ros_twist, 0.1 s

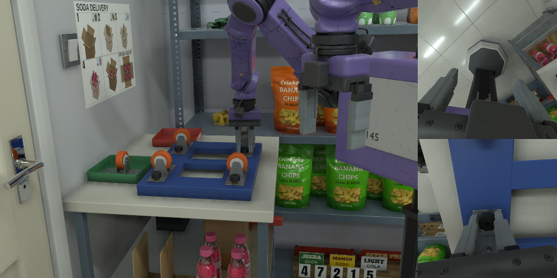R 152 -513 57, 0 0 -100, 85 -52 0, 25. L 356 47 265, 0 0 -100, 0 -100 0, 94. Base. Camera 822 514 447, -45 -85 -28, -88 48 -3

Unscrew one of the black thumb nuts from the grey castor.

right_twist: {linear: {x: 0.000, y: 0.000, z: 0.000}, angular: {x: 0.00, y: 0.00, z: 1.99}}
right_gripper: {position: 0.000}
left_twist: {linear: {x: 0.000, y: 0.000, z: 0.000}, angular: {x: 0.00, y: 0.00, z: 0.00}}
left_gripper: {position: 0.094}
cmd_vel: {linear: {x: 0.000, y: 0.000}, angular: {z: 0.00}}
